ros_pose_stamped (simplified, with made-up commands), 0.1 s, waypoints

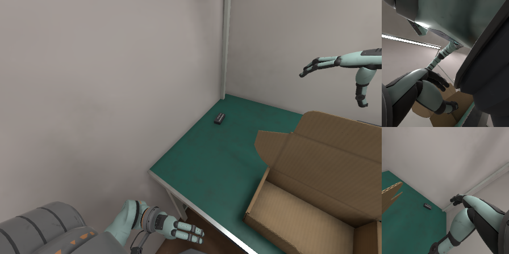R 604 -39 1093, 7 21 -98, 33 92 22, 81, tips 13 -28 91, 18 107 92, 3 107 93. L 207 120 846, 28 -85 -44, -14 41 -90, 35, tips 12 -15 105, 18 -63 105, 3 -63 105. Base. Head 34 35. Camera 167 49 1312, 56 45 -69, 54 -83 -11
right_pose: {position: {x: 0.6040, y: -0.0389, z: 1.0935}, orientation: {x: 0.171, y: 0.979, z: 0.108, w: 0.017}}
right_gripper: {position: 0.0806}
right_thumb: {thumb_x: 0.0128, thumb_y: -0.0284, thumb_z: 0.0913}
right_index: {index_x: 0.0178, index_y: 0.1070, index_z: 0.0920}
right_middle: {middle_x: 0.0032, middle_y: 0.1075, middle_z: 0.0932}
left_pose: {position: {x: 0.2067, y: 0.1196, z: 0.8459}, orientation: {x: -0.136, y: 0.837, z: -0.524, w: 0.084}}
left_gripper: {position: 0.0354}
left_thumb: {thumb_x: 0.0124, thumb_y: -0.0153, thumb_z: 0.1045}
left_index: {index_x: 0.0178, index_y: -0.0632, index_z: 0.1054}
left_middle: {middle_x: 0.0034, middle_y: -0.0634, middle_z: 0.1051}
base: {forward: 0.0000, left: 0.0000, turn_left: 0.000}
head: {pan: 0.585, tilt: 0.603}

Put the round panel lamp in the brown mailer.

right_pose: {position: {x: 0.6251, y: -0.1036, z: 1.0630}, orientation: {x: 0.237, y: 0.968, z: 0.079, w: 0.021}}
right_gripper: {position: 0.0803}
right_thumb: {thumb_x: 0.0127, thumb_y: -0.0286, thumb_z: 0.0921}
right_index: {index_x: 0.0179, index_y: 0.1074, index_z: 0.0925}
right_middle: {middle_x: 0.0029, middle_y: 0.1083, middle_z: 0.0925}
left_pose: {position: {x: 0.2069, y: 0.1199, z: 0.8459}, orientation: {x: -0.136, y: 0.837, z: -0.523, w: 0.086}}
left_gripper: {position: 0.0358}
left_thumb: {thumb_x: 0.0126, thumb_y: -0.0154, thumb_z: 0.1044}
left_index: {index_x: 0.0178, index_y: -0.0635, index_z: 0.1055}
left_middle: {middle_x: 0.0035, middle_y: -0.0632, middle_z: 0.1053}
head: {pan: 0.568, tilt: 0.604}
